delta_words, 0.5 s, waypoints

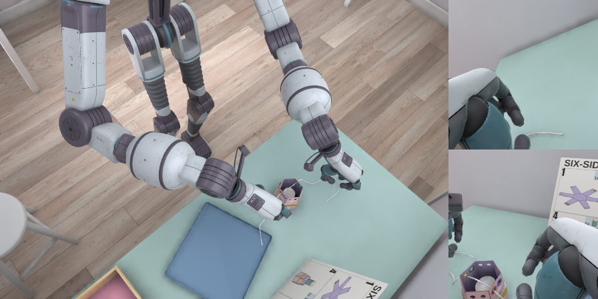R 205 1017 369, 38 87 32, 71 -5 -70, 4, tips 24 40 133, 27 76 135, 9 54 93. L 430 1082 461, 5 100 -1, -93 5 36, 6, tips 24 -39 133, 26 -76 136, 9 -54 92. Base. Camera 1932, 5 88 47, 100 -6 0

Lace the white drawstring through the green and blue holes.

R right 0 tipaway 0 open 1t500500500i500500500m500500500 L right 21 down 55 near 4 cw 8 close 1t500499500i500500500m500500500 B500500500
